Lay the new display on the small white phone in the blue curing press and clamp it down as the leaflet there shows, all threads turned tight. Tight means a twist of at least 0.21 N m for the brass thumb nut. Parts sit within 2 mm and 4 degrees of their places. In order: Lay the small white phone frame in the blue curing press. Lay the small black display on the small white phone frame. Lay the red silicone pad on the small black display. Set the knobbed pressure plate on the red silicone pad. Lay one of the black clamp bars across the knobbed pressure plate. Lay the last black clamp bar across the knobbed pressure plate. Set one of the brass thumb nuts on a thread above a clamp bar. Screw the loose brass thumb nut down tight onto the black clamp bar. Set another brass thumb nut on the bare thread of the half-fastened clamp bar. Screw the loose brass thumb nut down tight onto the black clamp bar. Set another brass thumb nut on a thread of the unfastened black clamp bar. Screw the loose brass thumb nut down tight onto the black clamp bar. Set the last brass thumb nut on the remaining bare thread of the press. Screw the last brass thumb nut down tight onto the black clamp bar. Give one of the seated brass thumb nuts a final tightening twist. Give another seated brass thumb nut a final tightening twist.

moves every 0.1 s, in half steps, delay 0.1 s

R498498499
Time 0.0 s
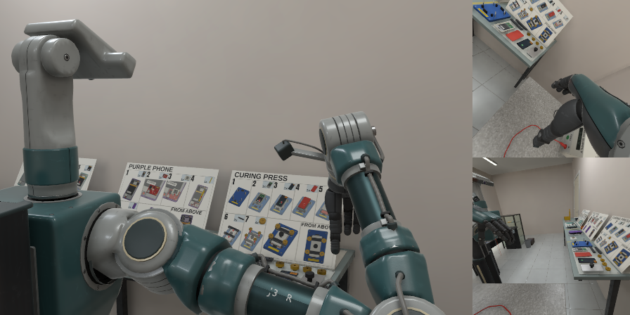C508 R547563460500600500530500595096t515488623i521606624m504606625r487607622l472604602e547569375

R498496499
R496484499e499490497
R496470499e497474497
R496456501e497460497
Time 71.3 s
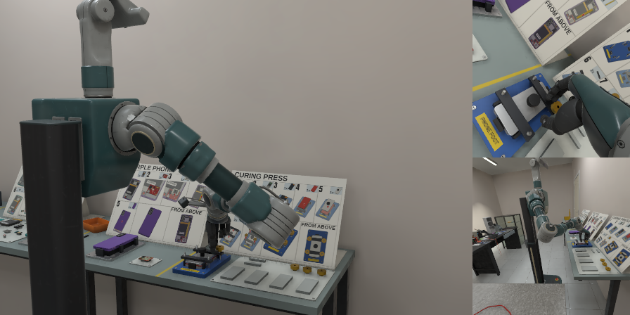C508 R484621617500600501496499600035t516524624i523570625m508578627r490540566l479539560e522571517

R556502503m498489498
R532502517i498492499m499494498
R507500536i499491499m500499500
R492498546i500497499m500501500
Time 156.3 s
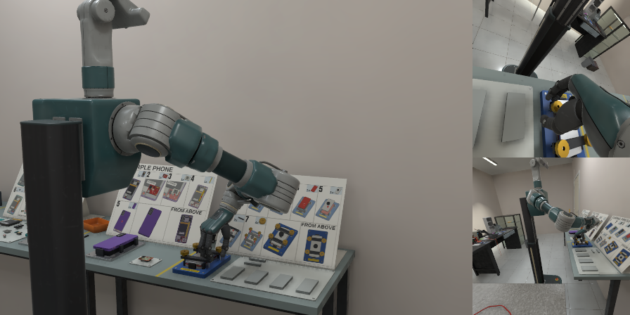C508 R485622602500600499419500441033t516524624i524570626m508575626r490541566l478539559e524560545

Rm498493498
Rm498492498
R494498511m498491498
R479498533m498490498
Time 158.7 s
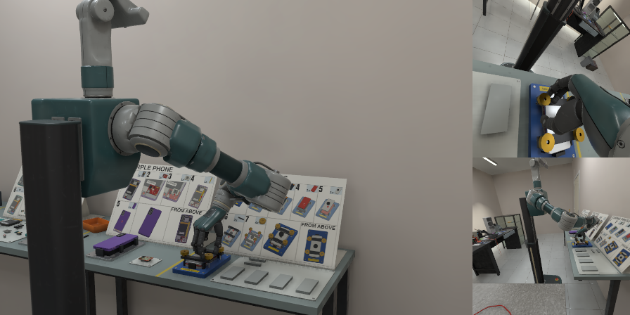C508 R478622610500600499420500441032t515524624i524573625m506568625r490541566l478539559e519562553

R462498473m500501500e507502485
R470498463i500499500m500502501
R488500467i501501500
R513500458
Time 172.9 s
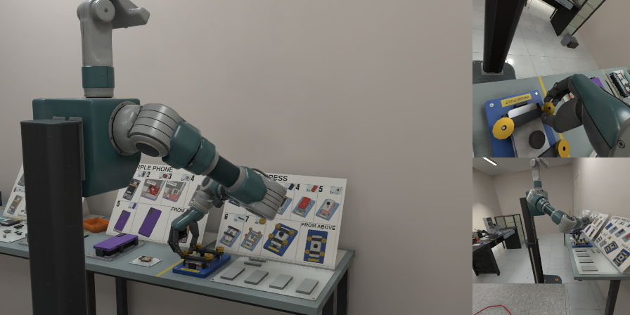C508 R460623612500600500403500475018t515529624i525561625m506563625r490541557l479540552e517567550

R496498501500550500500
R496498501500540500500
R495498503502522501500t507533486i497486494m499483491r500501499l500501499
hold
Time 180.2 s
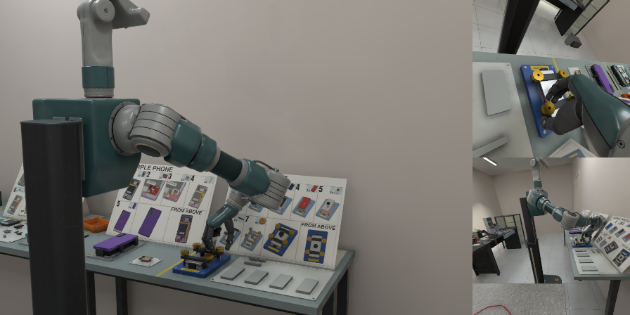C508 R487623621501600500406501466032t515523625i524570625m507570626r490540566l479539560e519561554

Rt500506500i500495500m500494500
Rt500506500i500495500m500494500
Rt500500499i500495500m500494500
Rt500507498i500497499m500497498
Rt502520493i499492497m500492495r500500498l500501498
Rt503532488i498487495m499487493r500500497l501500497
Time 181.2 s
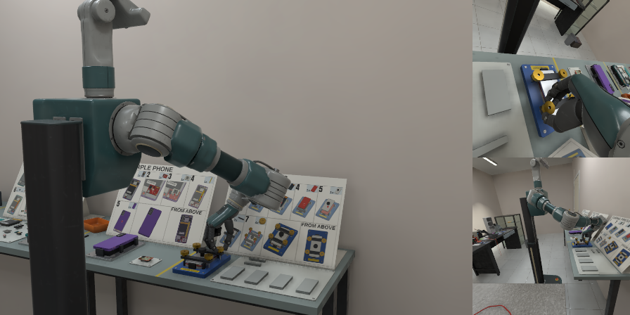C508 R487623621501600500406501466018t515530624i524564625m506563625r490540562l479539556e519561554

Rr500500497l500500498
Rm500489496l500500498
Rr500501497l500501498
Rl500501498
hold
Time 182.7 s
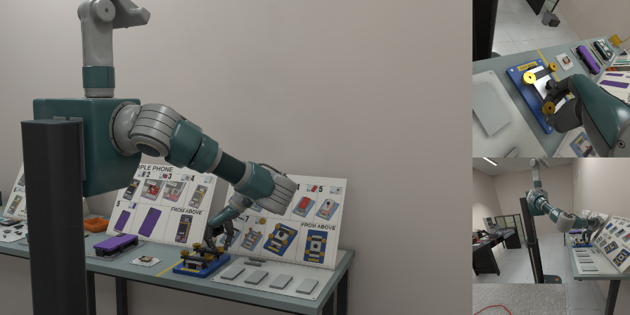C508 R487623620501600500400501500017t510531624i525562625m506563625r490543556l478542550e523562545

Rt512532486
hold
R496496501500506500500
R496496501500520500500
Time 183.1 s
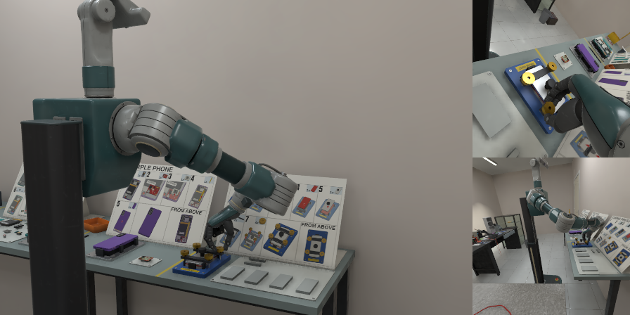C508 R487623620500600500400500502017t510531624i524562625m506563625r490543556l478542550e523562545

R496498499500530500500t513533486i497485494
R494498498502534501500
R494496498502528501500
Rt516533486
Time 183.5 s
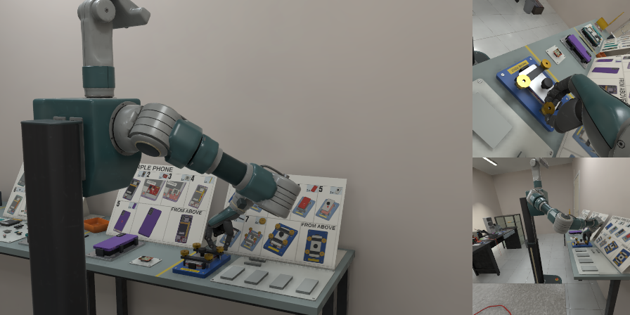C508 R487623620500600500402500522017t508531623i524562624m506563625r490543556l478542550e524562540

R496496501500506500500t518533486
hold
hold
Rt510518495i499493498m500492497
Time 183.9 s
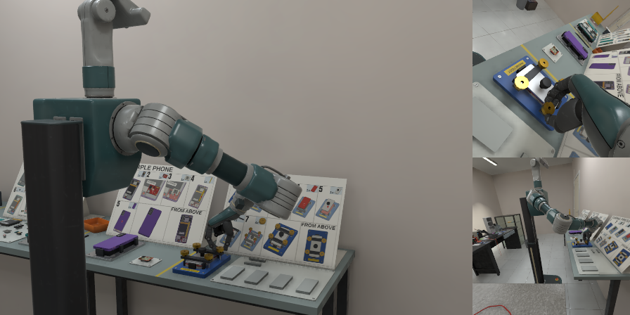C508 R487623621500600500403500524017t509530624i524562625m506563625r490543556l478542550e525562539

Rt499500500i500499500m500499500
Rt499499500i500501500m500501500
R496498499t500499500i500502500m500502500
Rt501500500i500503500m500503500
Rt501499499i500503500m500503500
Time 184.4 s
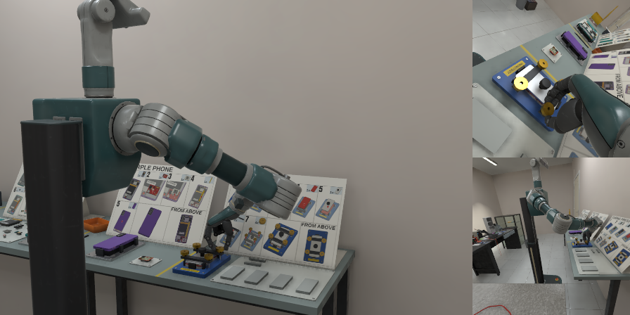C508 R487623621500600500403500524022t507527624i524564625m506564625r490543556l478542550e525562539

Rt504492500i500509501m500508500r500498504l500498503
Rt507489500i500510501m500508500r500499503l500499503
Rt506492500i500507500r500498507l501498506
Rt503498500m500503500r500500504l501499503
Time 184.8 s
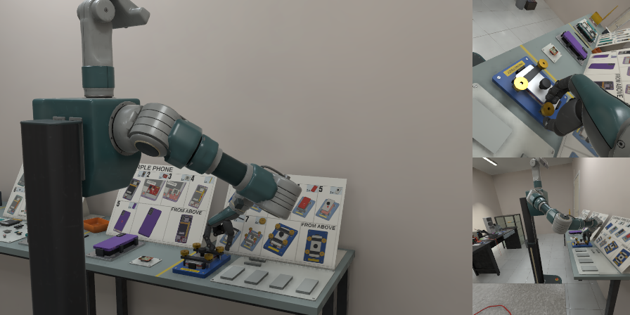C508 R487623620500600500403500524039t513519624i524573626m506573625r490542559l478541553e525562539

Rr500500504
Rr500500502l500500502
R498494499t501501500r500500502
R498484499
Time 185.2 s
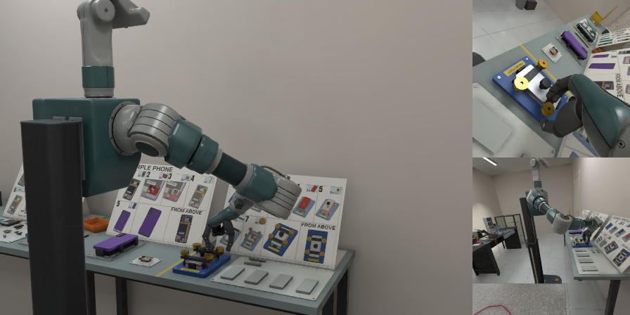C508 R487622620500600500403500524041t514519624i524574625m506574625r490541564l478540557e525562539

R496466499r500499501l500500502
R497448497r500499501
R493436489l501500501
R488430479r500500501
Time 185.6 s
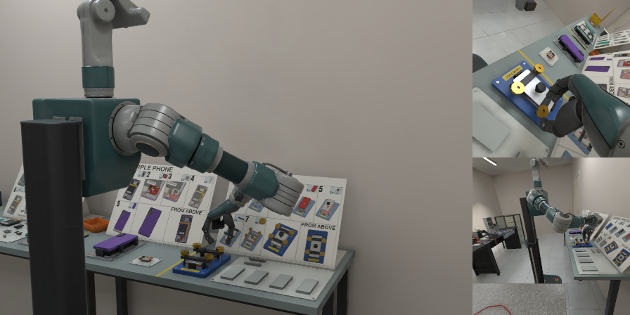C508 R487613620500600501403500524041t515519624i524574625m506574625r490540565l478539559e527559538

R481426467r500500501
R475424452e524464466
R472428445
R471434447
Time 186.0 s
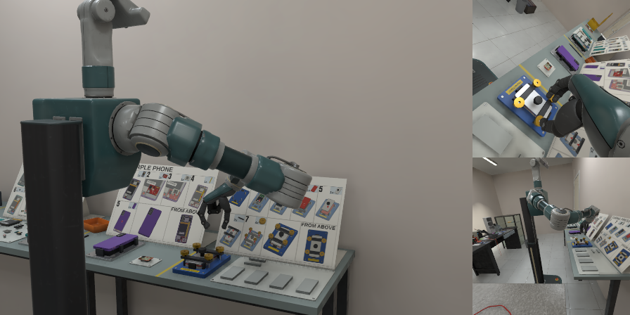C508 R483598611500600501403500524041t515519624i524574625m506574625r490540566l479540559e531553531

R476448457
R484464472
R490480486
R494492494
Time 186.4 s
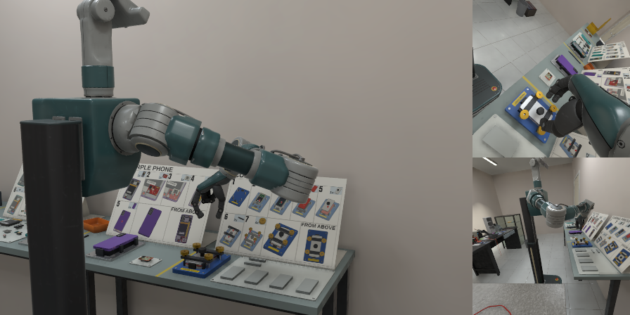C508 R480590605500600501403500524041t515519624i524574625m506574625r490540566l479540559e533550527

hold
hold
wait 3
R497500501
hold
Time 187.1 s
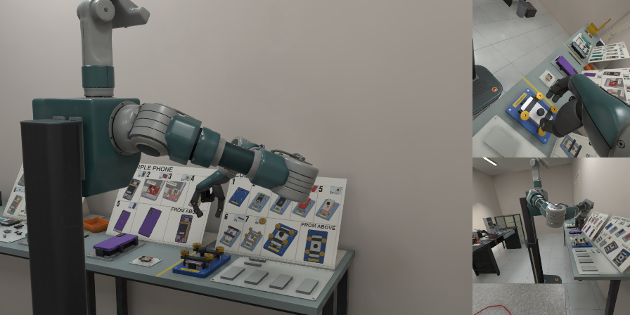C508 R479590605500600500403500524041t515519624i524574625m506574625r490540566l479540559e533549527

hold
hold
hold
hold
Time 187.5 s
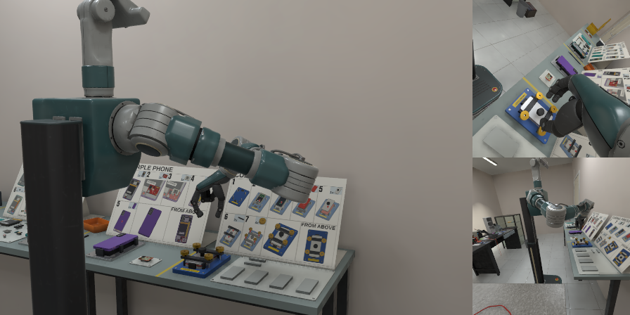C508 R480590605500600500403500524041t515519624i524574625m506574625r490540566l479540559e533550527

hold
hold
hold
hold
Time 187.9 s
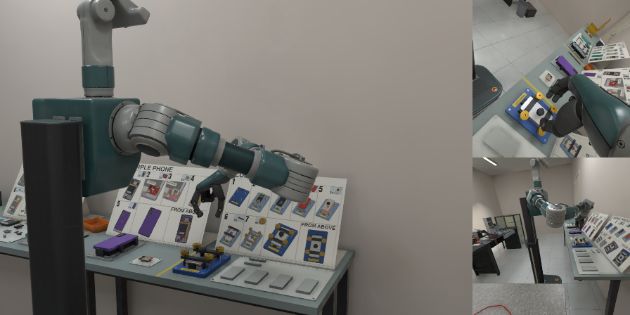C508 R480590605500600500403500524041t515519624i524574625m506574625r490540566l479540559e533550527

done
